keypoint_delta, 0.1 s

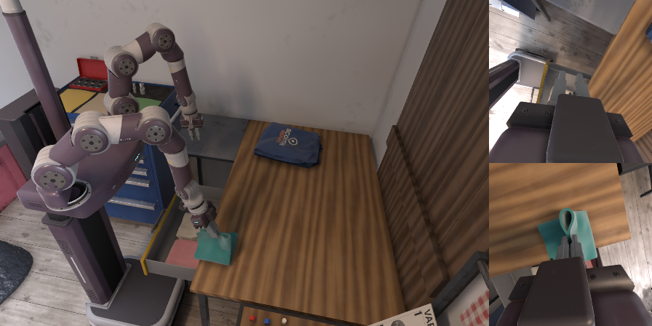R -81 949 734, 42 90 -15, -31 -1 -95, 7. L -206 854 1226, 10 99 13, 99 -10 -2, 20. Base. Camera 1865, 2 64 77, 100 -3 0

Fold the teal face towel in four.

R509514537493500470490490463 L500500500 B500500500
